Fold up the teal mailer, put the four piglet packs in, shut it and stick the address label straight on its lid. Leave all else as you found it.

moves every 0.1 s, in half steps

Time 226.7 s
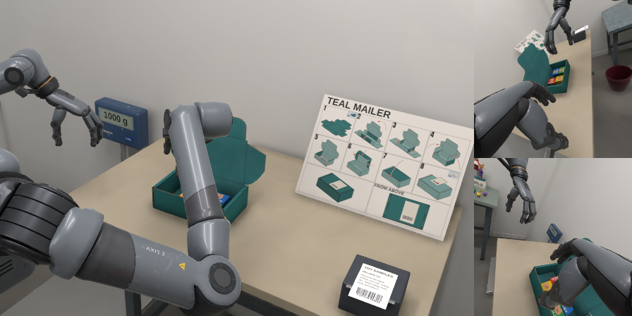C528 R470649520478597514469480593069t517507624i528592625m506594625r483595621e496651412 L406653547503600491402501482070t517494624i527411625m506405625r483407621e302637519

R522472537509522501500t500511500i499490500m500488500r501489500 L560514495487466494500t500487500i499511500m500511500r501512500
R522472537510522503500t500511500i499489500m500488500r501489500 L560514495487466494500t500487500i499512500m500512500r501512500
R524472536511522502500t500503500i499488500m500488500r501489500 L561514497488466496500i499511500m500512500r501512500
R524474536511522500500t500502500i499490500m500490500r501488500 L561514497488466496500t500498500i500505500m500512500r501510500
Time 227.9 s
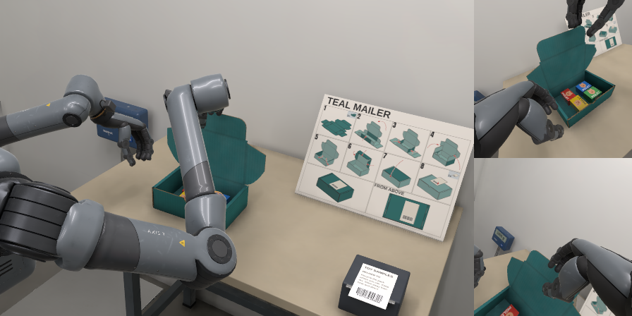C528 R486630545488590542518460590031t517523623i526570625m506572624r485573621e494647427 L447662544529592473442494419031t517477624i526429625m506429625r485429621e334651526

R522472537510522503500t500498500 L559522492490470495500
R522474537510522503500 L558542485492480496500
R522480537511522500500 L555562480496488499500
R518508532511518500500 L533554486
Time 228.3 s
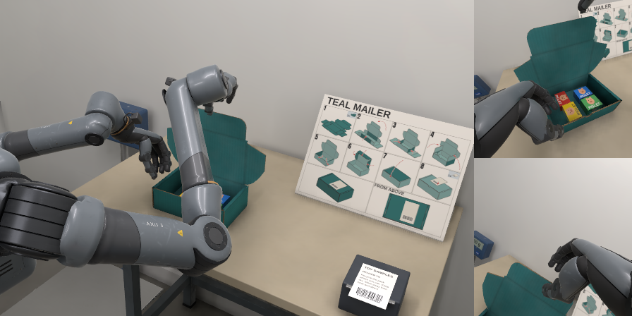C528 R490625553493587549531455584034t517522623i526572624m506572624r485573621e491646434 L458669541535590472455490411032t517477624i526429625m506429625r485429621e345656524

R514534527510512498500 L512538493
R510554516508508497500 L500530500
R503558508t500503500i500498500m500498500r500496500 L498528501
R501540502504500499500t500505500i500496500m500496500r501494500 L497526499
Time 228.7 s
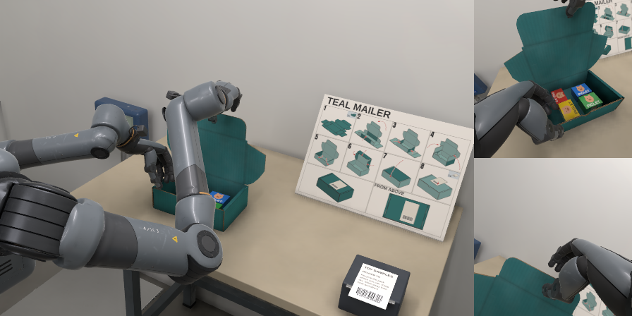C528 R493633558498584554538450578034t517522623i526572624m506572624r485573621e487652434 L462676541536589473456491411032t517477624i526429625m506429625r485430620e346658522

R501514502504500499500r501494500
R501504502504500499500t500504500i500496500m500496500r501494499 Lr500497502
Rt500504500i500496500m500496500r501494499 L495522498
R501500502504500499500i500496500m500496500r501494500 Lr500496503
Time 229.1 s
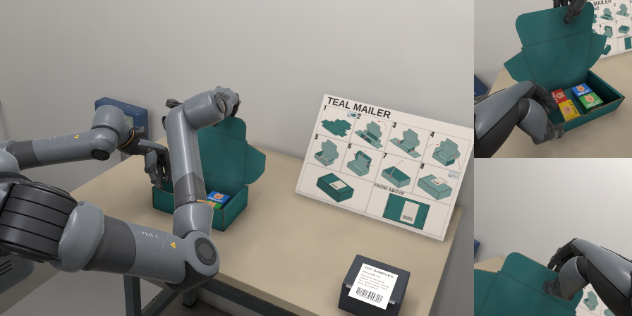C528 R493636558499582557538448576023t517528623i525567624m506567624r486564621e487654432 L462676541535590474456492411032t517477624i526429625m506429625r485431619e346658522

R501500502t500503500i500496500m500496500 Lr500496503
R501502502503500497500t500504500i500496500m500496500r500495500 Lr500495503
Rt500504500i500496500m500496500r500494500 Lr500495503
R501504502502500499500t500504500i500496500m500496500r500494500 Lr500494503
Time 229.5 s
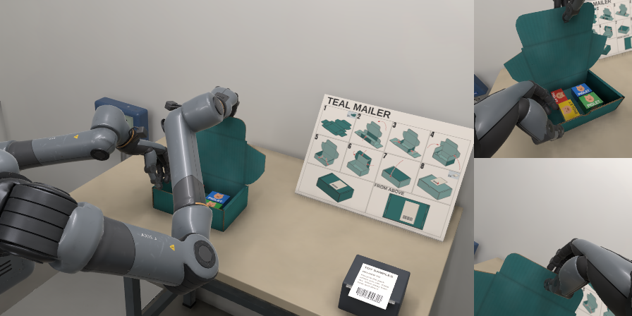C528 R493636558501581559537445575013t517532624i525562625m506562624r486557621e486655432 L462676540535590475456492411032t517477624i526429625m506429625r485431620e346658522

R501502502504500499500t500504500i500496500m500496500r500495500
Rt500504500i500495500m500496500r500496500e504498494 Lr499493504
Rt500504500i500495500m500496500
Rt500505500i500495500m500496500
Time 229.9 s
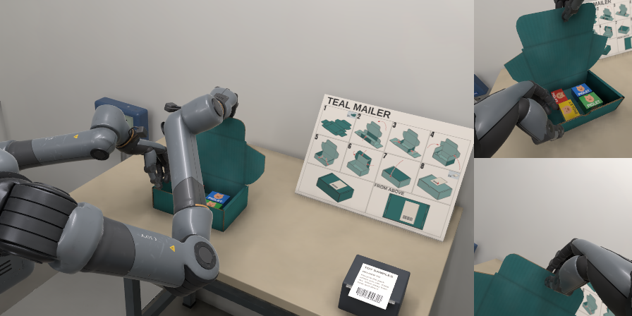C528 R493636557501580561536443574005t517536624i524557625m506557624r487553622e487655431 L461676540535590475456492411032t517477624i526429625m506429625r485431621e346658522

Rt500499500i500500499m500496500r500499499 Lr499492503
Ri500500499m500495500
Rt502516495i499491497m500497499r500497499
R504504505t504531487i499483494m500495497r500496498 Lr499491502
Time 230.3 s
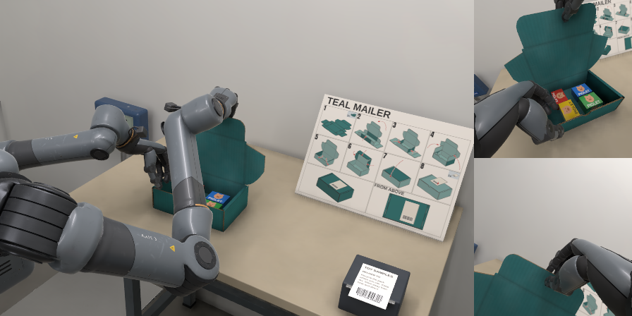C528 R493636557501580561536443574003t517535624i524557624m506553625r487552621e487655431 L461676540535590475456492411032t517477624i526429625m506429625r485430621e346658522

R505506507t506540479i498477490m500492494r500494498
R505506507t505537480i498477489m500491494r501493497
Ri498476488m500490494 Lr499491503
hold
hold
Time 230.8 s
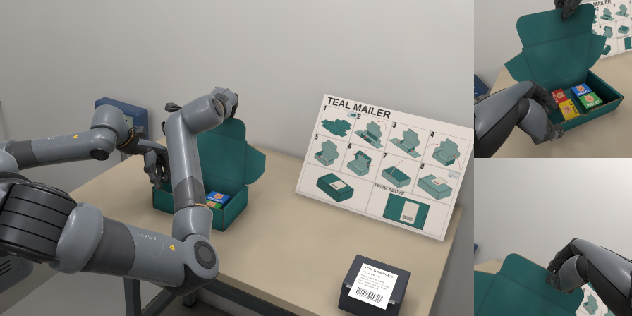C528 R493636558501580560536443574000t517540623i524555625m506554624r487552621e487655431 L461676540535590475456492411032t517477624i526429625m506429625r485430621e346658522

R505514509512500493500 Lr499491502
R507524512525500487500 Lr499490502
R505532507527500486500
R501538504522500490500
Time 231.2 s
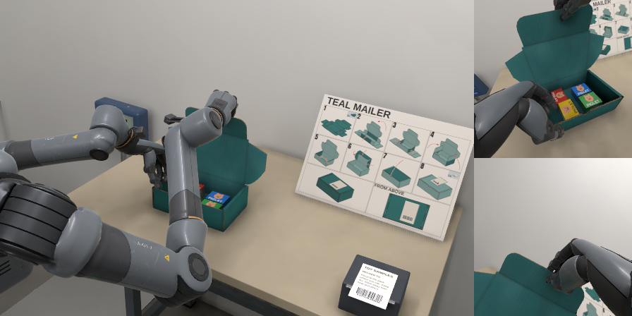C528 R494637559505571570532433567000t517541623i524555625m506554624r487552621e483661428 L461676540535590475456492411032t517477624i526429625m506429625r485428621e346658522

R500544500512500493500
R499546496t504526488i498481492m500491496r500494497
R498546494t501508497i499493497m500496498r500497499
R499546496495500504500t500498500i500501500m500499500r500499500 Lr499493503
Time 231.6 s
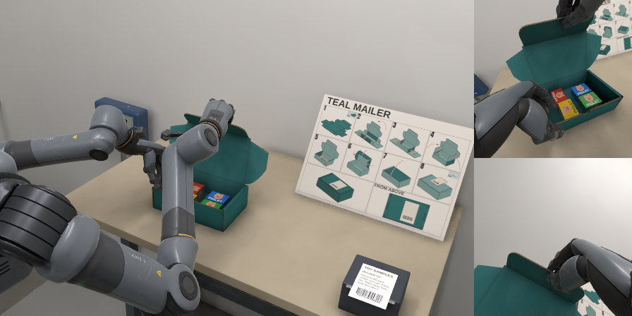C528 R492641556509564576529425560000t516541623i524555625m506555624r487554622e478667424 L461676540536590475456492411032t517477624i526429625m506429625r485428621e346658522

R500542494491500505500t500499500i500502500m500501500r500500499
R500536494489500506500t500499500i500504501m500502500r500500499
R500534494489502506500t500499499i500503500m500502499r500501499
R500534494489502506500i500503500m500502500
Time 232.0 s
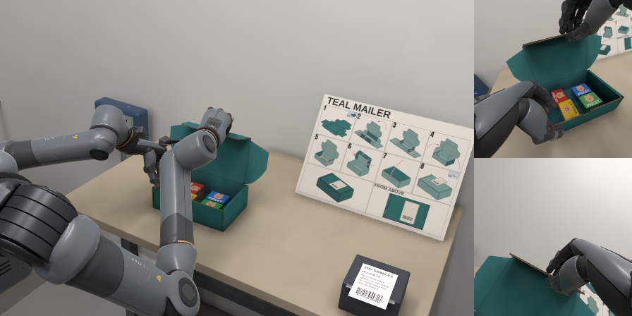C528 R491646553507568573530429564006t516536623i524558625m506559625r486559622e479668421 L461676540536590475456492410032t517477624i526429625m506429625r485429621e346658522

R502536493490500508500t501494500i501507500m500507500r499507499
R502538495488500509500t501487500i501512500m500512499r499512498
R504538499486500509500t502481499i501515499m500517498r498516497 Lr499492502
R504536499486502507500t500497500i500500499m500505499r500503498
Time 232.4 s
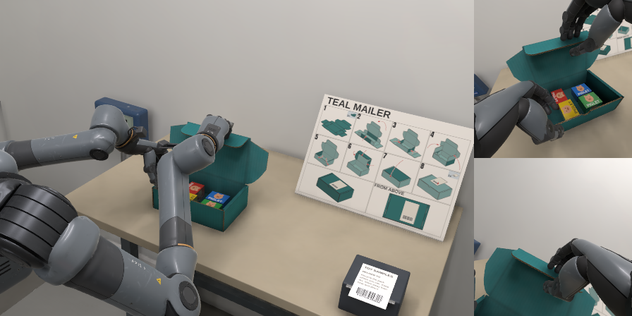C528 R490651551504573568533435568031t517523623i526570625m506572624r485574621e480668419 L461676540536590475456492411032t517477624i526429625m506429625r485429621e346658522

R504536501484502508500t500499500i500501500m500504500r500501499
R503532501483500511500t500498500i500504500m500505500r500501500
R501510496484500510500t500496500m500503500
R497484491488500507500t500498500i500502500m500497501r500498500
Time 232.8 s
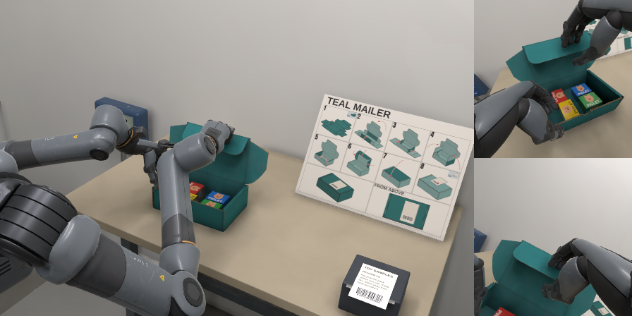C528 R490655550501579561535442574038t517521623i526572625m506578624r485579620e482666419 L461676540536590475456492411032t517477624i526429625m506429625r485429621e346658522

R497466491489500506500
R497458492489500506500r500495501
R499454496488502507500m500498500
R500456500488502507500 Lr499491502
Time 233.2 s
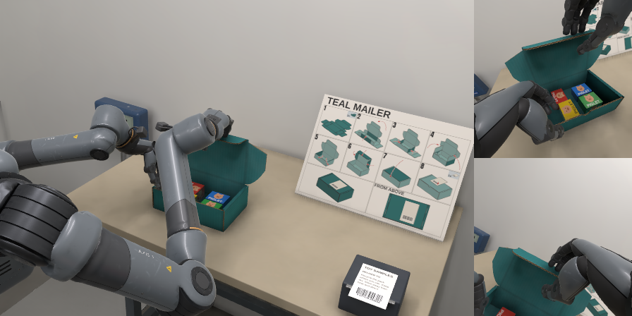C528 R489647547498584555538450578037t517520623i526573625m506574625r485575620e486661422 L461676540535590475456492410032t517477624i526429625m506429625r485429621e346658522

R501470502493500505500 L498526501494500500500
Rr500499500
Lr499490503
hold
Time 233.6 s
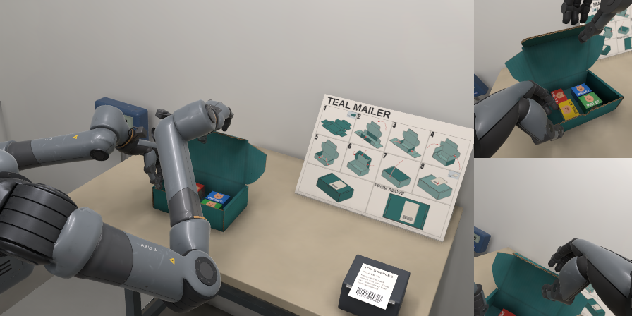C528 R488642546496586551539454580037t517520623i526573625m506573624r485573621e488658424 L461676540536590475456493411032t517477624i526429625m506429625r485429620e346658522

R509502501497500503500t500502500i500498500m500498500r500498500 L497522503
R543496484488502521500t500503500m500499500e523476492 L495504504494502500500r499490503
R581488466480504539500t501512498i499493499m500497499 L491484510
R602490463483508547500t500501500i500499500m500499500 L477470523495498498500
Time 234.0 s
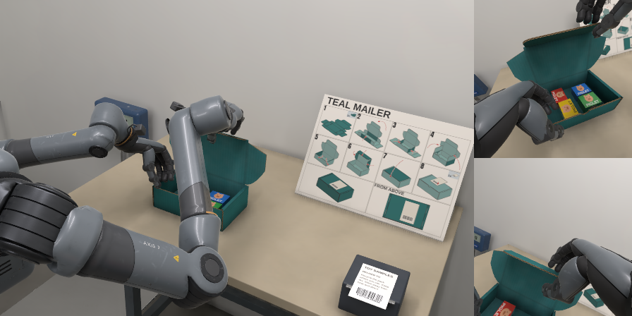C528 R497641542484588544546467582030t517524623i526570624m506572624r485572621e492654422 L460674541535590473455491411032t517477624i526429625m506429625r485421623e345657522

R606496468489512546500t500508499i500495499m500497499 L459462534493494492500r500502499
R605502473493514545500t499495501i500503500m500500501 L437466544493486488500r501508498e441494500
R603510478497516544500 L429472551495482485500r501508498
R595536491505518543500i500504501 L436478564494478483500
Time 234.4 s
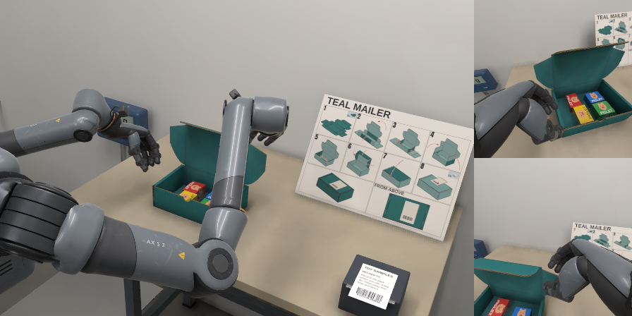C528 R516641537461582541559488580027t517526623i526569624m506570624r485571621e495648422 L451668549543586473462490408032t517477624i526429625m506429625r485425622e334656522

R582560504512520540500 L453480570495478481500
R566582519521522535500 L471482574498478477500
R547586524523522528500 L491484575500480477500
R523556515516514515500 L506484575501480474500
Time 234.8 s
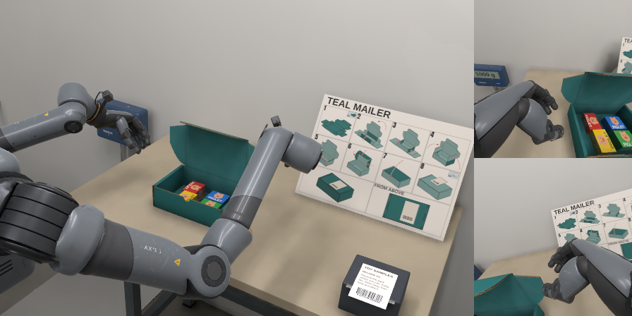C528 R532656540445560558573500568032t517522623i526571625m506571625r485571621e491654424 L442662566562576480477493403032t517477624i526429625m506429625r485428621e328658519

R506520506 L517484570503480473500
L536484559504482469500
R496500499 L555482546506484468500
R482500509500502500500 L557490518505488479500
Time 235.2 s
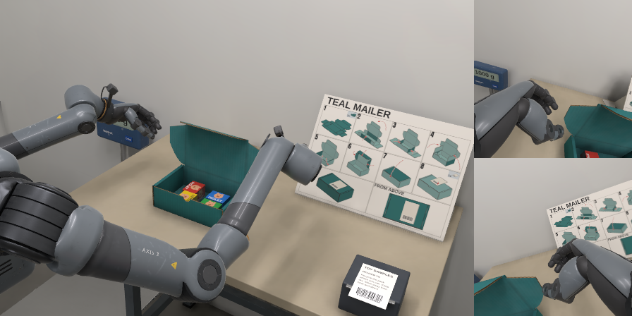C528 R533659541445557561574500567032t517522623i526571625m506571625r485571621e489655424 L448658579578562489487498401032t517477624i526429625m506429625r485428621e336663517

R466500517500504500500 L550498491501492491500
R456498518500504500500 L544498476501494497500e535506496
R456498518500504500500 L538498476e528500501
R472500512 L524500485500498500500e505486515
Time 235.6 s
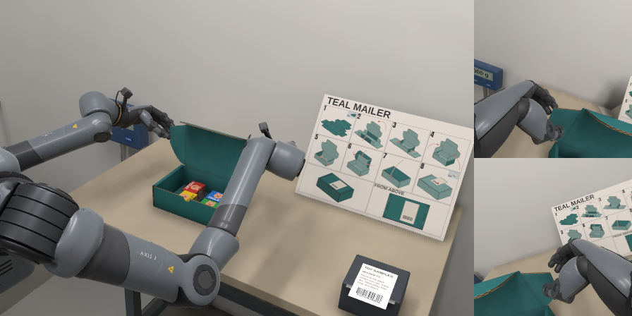C528 R525658545447557563577500564032t517522623i526571625m506571625r485571621e487659424 L460657577582557495493500400032t517477624i526429625m506429625r485428621e344664516

Le479466531
Le469456537
L498500501500500500500e470452534
Le472448534
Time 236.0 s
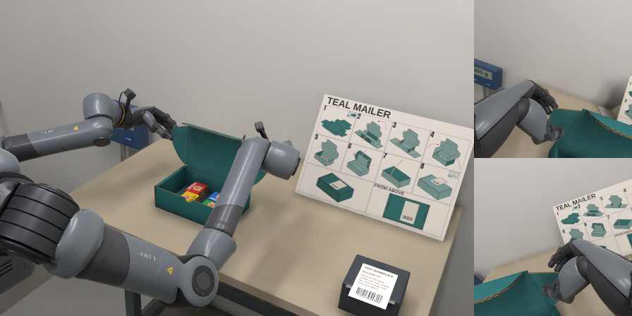C528 R524659545448557563577500564032t517522623i526571625m506571625r485571621e486659424 L461657577582557495494500400032t517477624i526429625m506429625r485428621e339656523

Rt500505501i499494500m500494500r500496500 L498500501t500495500i499506500m500505500r500505500e480458526
R500502500500502500500 L498500501500498500500e491480512
R500500500500504500500t500505500i499494500m500494500r500496500 L499500498500496500500t500495500i499506500m500505500r500505500
R499500498500504500500t500506500i499494500m500494500r500496500 L499500498500496500500t500495500i499506500m500505500r500505500
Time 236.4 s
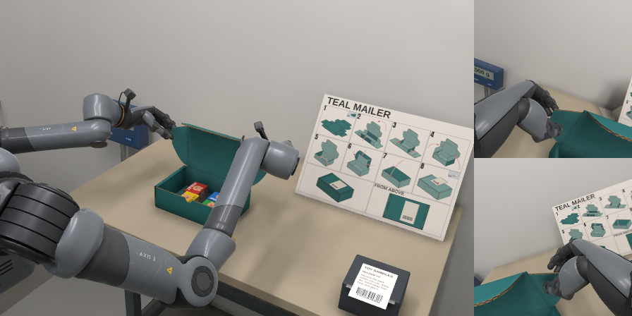C528 R524659545449557564578500563022t517527624i525566625m506565625r486568621e486660424 L461657577582557496495500400022t517473624i525435625m506434625r486433621e336650527

Rt500506500i499494500m500494500r500496500 L499500498500496500500t500495500i499506500m500505500r500505500
R500500500500504500500t500505500i499494500m500494500r500496500 Lt500495500i499507500m500505500r500505500
R498500501t500506500i499494500m500494500r500496500 L502500499500498500500t500495500i499507500m500505500r500505500
R498500501500504500500t500506499i499494499m500494499r500496500 L500500500500496500500t500495500i499507500m500505500r500505500
